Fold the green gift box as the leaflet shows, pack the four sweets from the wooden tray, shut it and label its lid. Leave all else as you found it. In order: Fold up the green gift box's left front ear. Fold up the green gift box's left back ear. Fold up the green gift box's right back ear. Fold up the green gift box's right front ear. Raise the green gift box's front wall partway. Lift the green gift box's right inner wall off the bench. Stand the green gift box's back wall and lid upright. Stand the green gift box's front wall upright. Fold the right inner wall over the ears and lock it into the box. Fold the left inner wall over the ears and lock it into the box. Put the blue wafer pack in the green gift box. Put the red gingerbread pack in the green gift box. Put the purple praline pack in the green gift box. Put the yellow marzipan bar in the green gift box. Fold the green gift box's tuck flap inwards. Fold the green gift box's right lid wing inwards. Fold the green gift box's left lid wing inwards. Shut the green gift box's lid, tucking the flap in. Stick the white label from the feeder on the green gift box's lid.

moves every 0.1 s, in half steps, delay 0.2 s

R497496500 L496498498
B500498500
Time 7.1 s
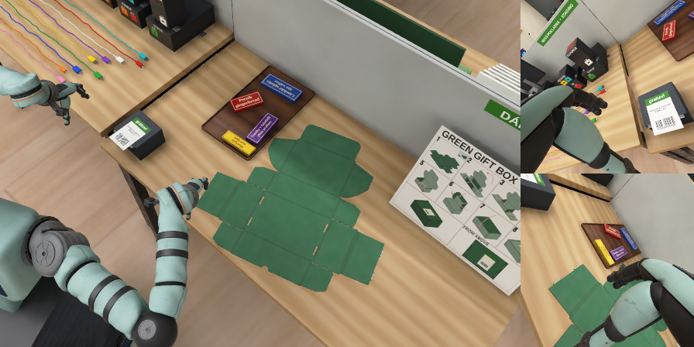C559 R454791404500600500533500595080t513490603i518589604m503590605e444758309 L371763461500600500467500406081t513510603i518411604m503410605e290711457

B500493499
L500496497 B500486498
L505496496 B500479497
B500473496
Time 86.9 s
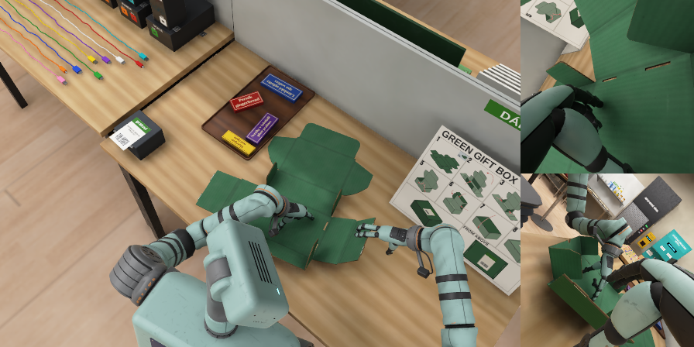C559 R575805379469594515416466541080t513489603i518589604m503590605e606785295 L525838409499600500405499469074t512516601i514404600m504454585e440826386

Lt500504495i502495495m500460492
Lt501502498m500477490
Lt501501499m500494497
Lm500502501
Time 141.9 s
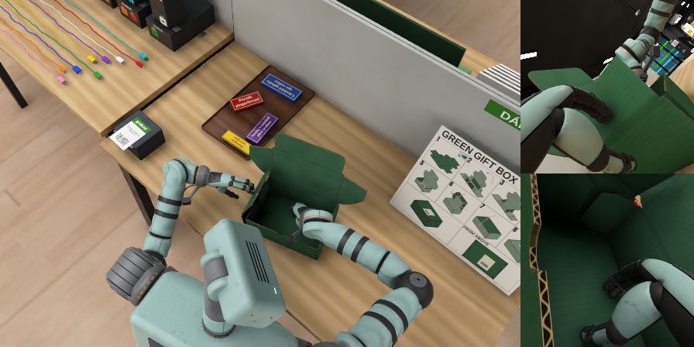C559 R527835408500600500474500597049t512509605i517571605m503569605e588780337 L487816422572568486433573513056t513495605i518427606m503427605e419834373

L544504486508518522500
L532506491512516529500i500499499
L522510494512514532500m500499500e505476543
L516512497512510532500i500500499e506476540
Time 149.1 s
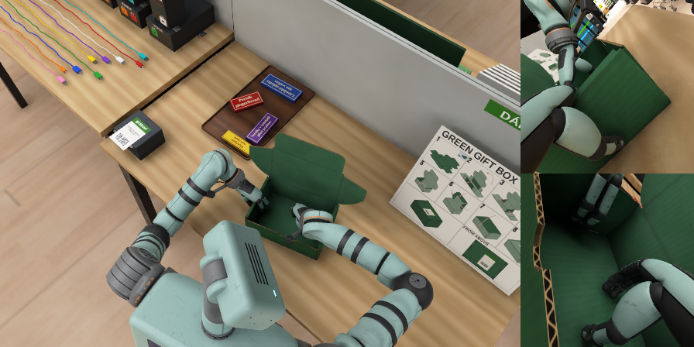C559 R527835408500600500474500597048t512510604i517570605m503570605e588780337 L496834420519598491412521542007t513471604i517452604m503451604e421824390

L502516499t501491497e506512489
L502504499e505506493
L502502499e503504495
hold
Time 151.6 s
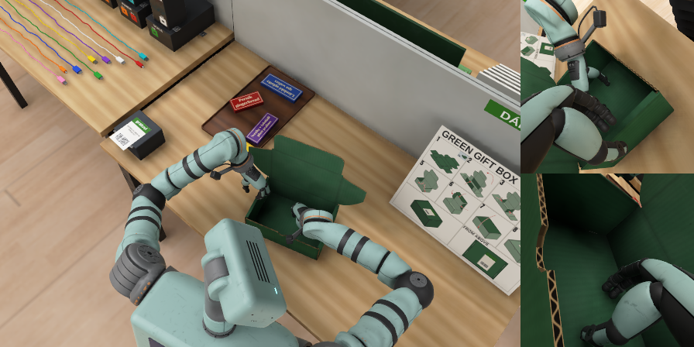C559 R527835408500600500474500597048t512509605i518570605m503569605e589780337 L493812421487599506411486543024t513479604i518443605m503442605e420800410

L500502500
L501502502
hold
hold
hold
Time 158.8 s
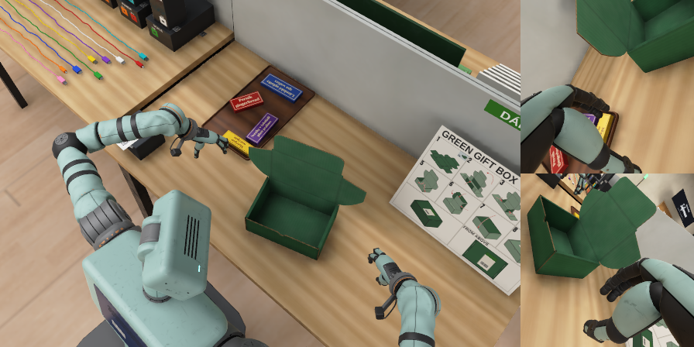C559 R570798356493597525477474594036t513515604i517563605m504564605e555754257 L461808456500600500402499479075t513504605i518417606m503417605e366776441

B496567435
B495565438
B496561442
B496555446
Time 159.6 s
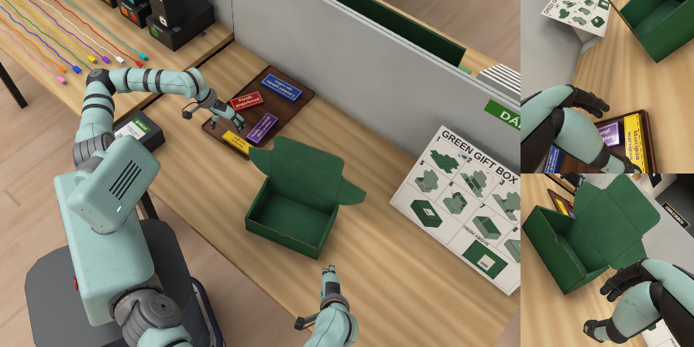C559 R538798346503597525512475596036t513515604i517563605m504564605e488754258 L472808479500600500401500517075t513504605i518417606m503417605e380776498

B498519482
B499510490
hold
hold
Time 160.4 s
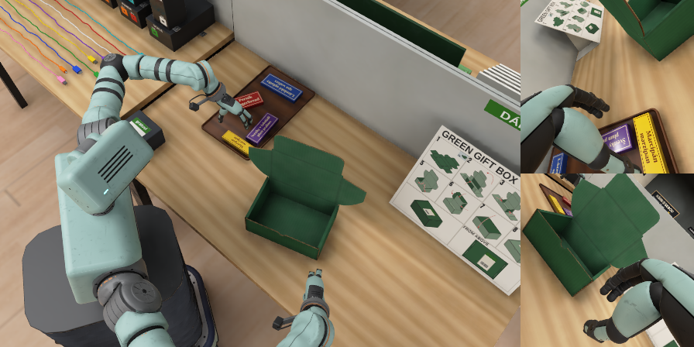C559 R531798344505597525521474594036t513515604i517563605m504564605e472754262 L477808483499600500403499525075t513504605i518417606m503417605e386776511

L525504542500470497500
L531504548502466499500
L532504549503466497500
L530504550502466496500
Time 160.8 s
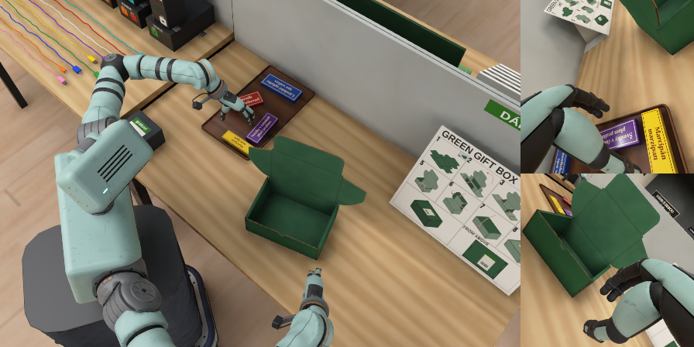C559 R530798345505597525521474594036t513515604i517563605m504564605e472754262 L480809488501600500401501515075t513504605i518417606m503417605e387776511

L529504549502464496500
L529504549502464496500
L529504549502466496500
L531504548503466497500
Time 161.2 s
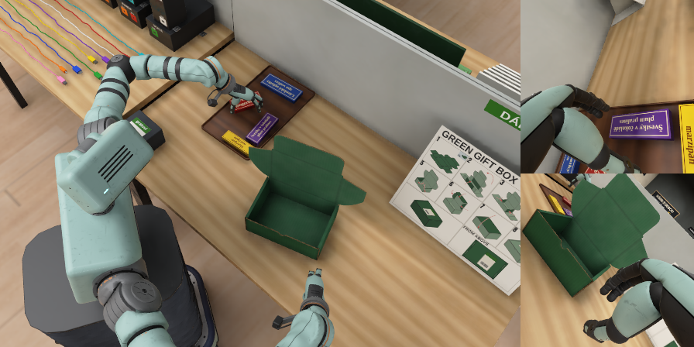C559 R531798345505597525521474594036t513515604i517563605m504564605e472754262 L487810499502600501401502488075t513504605i518417606m503417605e391778511

L531504548503466497500
L532504549502464496500
L530504550502464496500
L529504549502466496500
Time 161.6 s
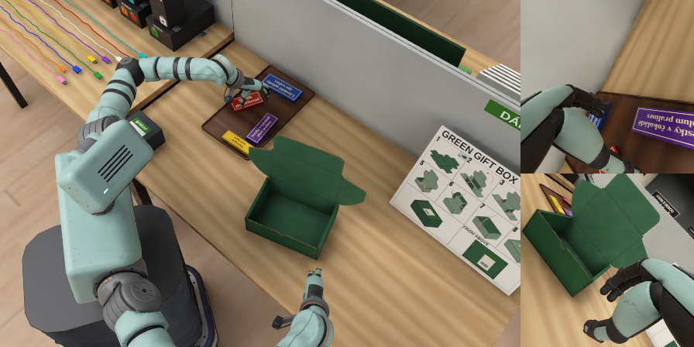C559 R531798345505597525521474594036t513515604i517563605m504564605e472754262 L495812511503600503408504460075t513504605i518417606m503417605e400781510

L531504548502466496500
L531506548503466497500
L532508549503466497500
L536514554503466497500
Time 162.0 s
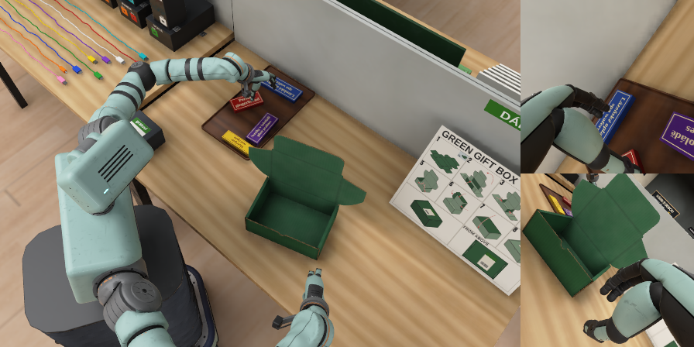C559 R531798345505597525521474594036t513515604i517563605m504564605e472753262 L501813521505600504420506440075t513504605i518417606m503417605e406783509

L538524559503470497500
L537534558502480496500
L533544553502490499500
L530550550502496499500
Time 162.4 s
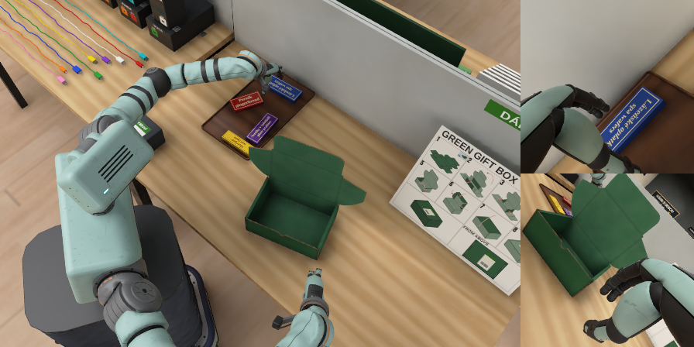C559 R531798345505597525521474594036t513515604i517563605m504564605e472753262 L509818533505600506437508423075t513504605i518417606m503417605e418786505

L528548545
L517528525
L504506507
hold
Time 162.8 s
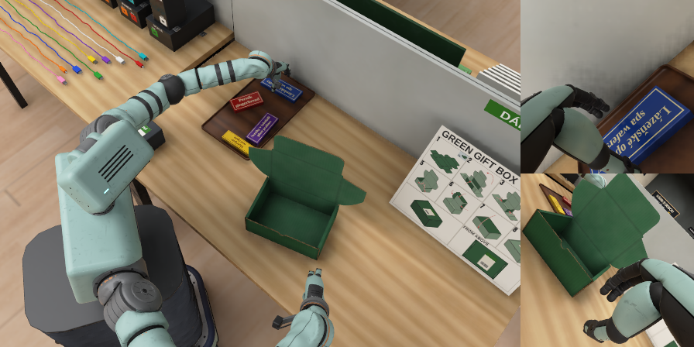C559 R531798345505597525521475594036t513515604i517563605m504564605e472753262 L516828544505600506441508420075t513504605i518417606m503417605e429787499

hold
hold
hold
L496498495501498502500
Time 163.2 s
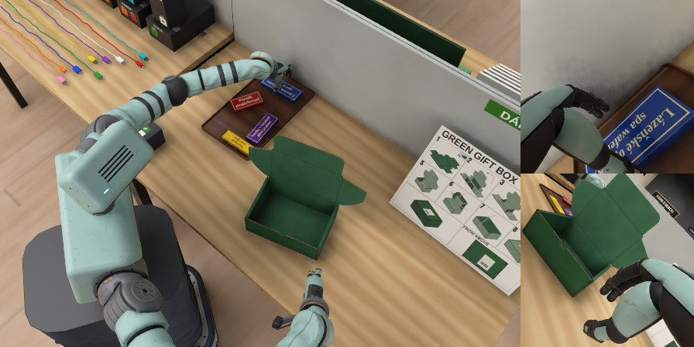C559 R530798345505597525521474594036t513515604i517563605m504564605e472753262 L517830545506600507441509420075t513504605i518417606m503417605e430787499

L495498491
hold
L496496495
hold
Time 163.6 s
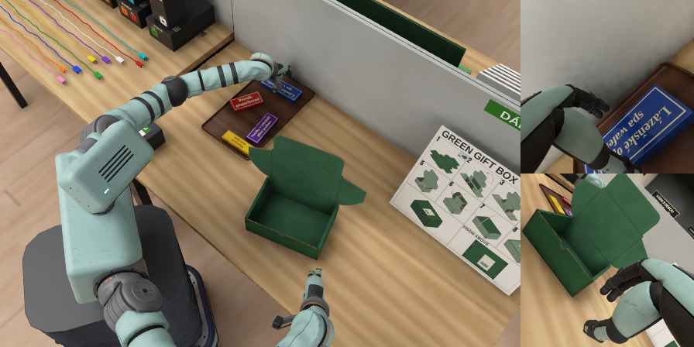C559 R531798345505597525521474594036t513515604i517563605m504564605e472753262 L517830544505600507441509419075t513504605i518417606m503417605e430788499

hold
L497510500t500498500i500502500m500503500
L497522500t500492500i500507500m500508500
L499522498t500489500i500510500m500512500
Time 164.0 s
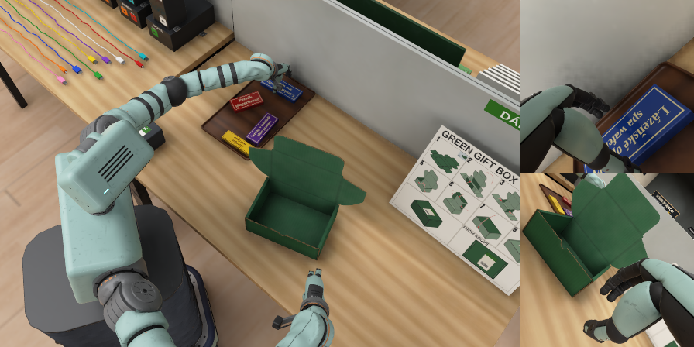C559 R531798345505597525521474594036t513515604i517563605m504564605e472753262 L517830544505600507441509419075t513504605i518417606m503417605e429788499

L497516500t500490500i500510500m500512500
Lt500490500i500510500m500505500
Lt499500500i500498500m500500499
Lt500495500i500499500m500501500
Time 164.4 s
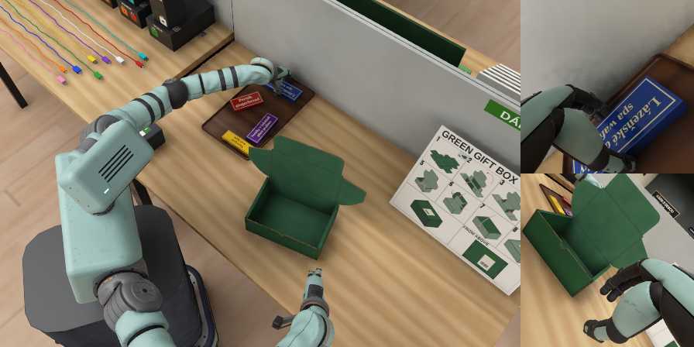C559 R531798345505597525521474594036t513515604i517563605m504564605e472753262 L517835544505600507441509419055t513495605i518427606m504428605e430790498

L499500498t500490500i500503500m500503500
Lt500489500i500506500m500504500
L497498500t500488499i500507499m500506499
L497488500
L496472495i500507499m500506499
L485446473i500506500
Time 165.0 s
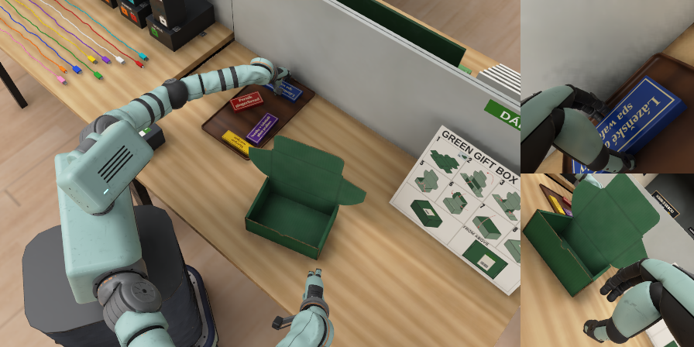C559 R530798344505597525521474594036t513515604i517563605m504564605e472753262 L517835544505600507441508419054t513493605i518428606m503427605e430790498

L471424448
L461426431498502501500
L454440423494506505500
L451460418491508508500
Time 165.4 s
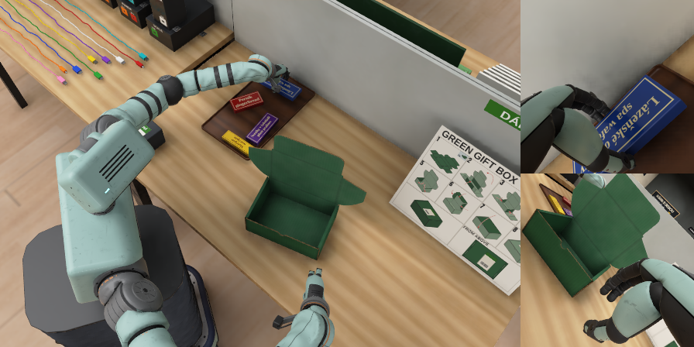C559 R531798345505597525521474594036t513515604i517563605m504564605e472753262 L514825539505600508441509419053t513493605i518428605m503428605e424789501

L447476414489508512500
L443484412489508512500e468490515
L441484411488510510500
L440486412486510512500
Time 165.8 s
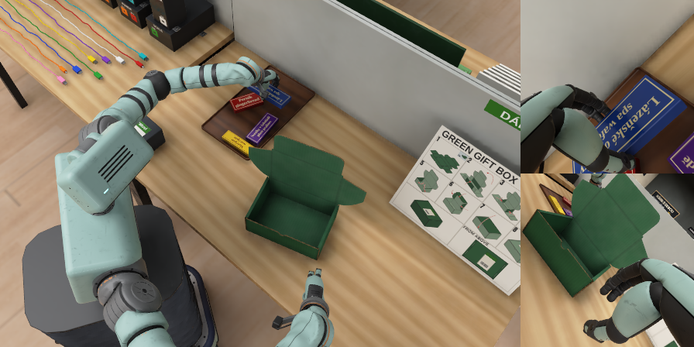C559 R531798345505597525521474594036t513515604i517563605m504564605e472753262 L504816521500600503437502422053t513493605i518428605m503428605e415788505

L440486412486508515500
L443486412488508513500
L443486412488510513500
L443486412488510513500
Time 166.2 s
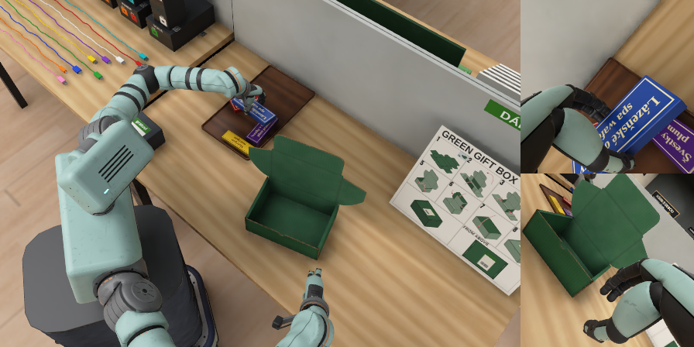C559 R530798345505597525521474594036t513515604i517563605m504564605e472754262 L489813499491599494432490427053t513493605i518428605m503428605e407783509

L443486412488510513500
L446486410486510512500t501488500i499506500m500505500
L449488407486508512500e520480499
L457488402488508513500e540484494
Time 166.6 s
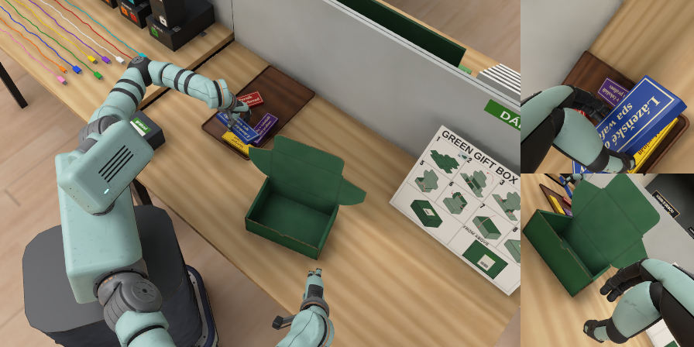C559 R531798345505597525521474594036t513515604i517563605m504564605e472754262 L479811482483598488428480433053t513493604i518428605m503428605e406777510

L468490398488508513500e556486488
L478492398489508512500e569488482
L482490397489508509500e580490473
L483492395489508509500e586492465
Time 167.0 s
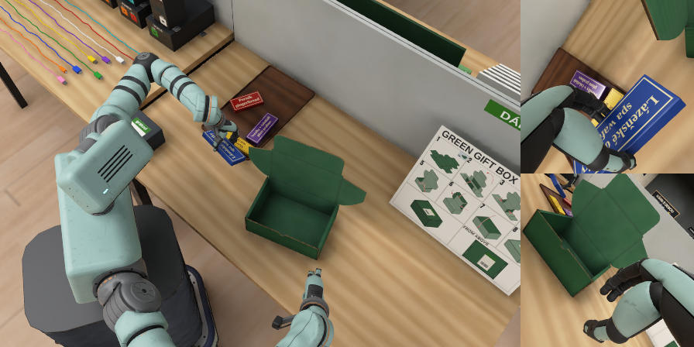C559 R531798345505597525521474594036t513515604i517563605m504564605e472753262 L469809458473594481427467441053t513493605i517428605m503428605e418772508

L486492401489508509500e582492461
L490492437492504507500e552496471
hold
hold
